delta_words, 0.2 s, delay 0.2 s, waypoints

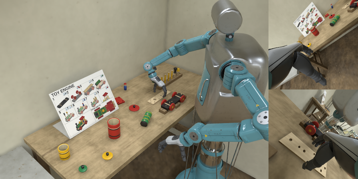R 181 1053 1635, 0 100 0, 74 0 -67, 76, tips 15 1 125, 22 92 126, 4 92 126. L 176 916 886, -1 100 0, 84 1 -54, 96, tips 15 12 123, 21 -106 124, 4 -106 125. Base. Camera 1092, 0 53 85, 100 1 0

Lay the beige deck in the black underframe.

R down 23 near 2 close 1t500500500i500500500m500500500 L right 0 ccw 1 B500500500
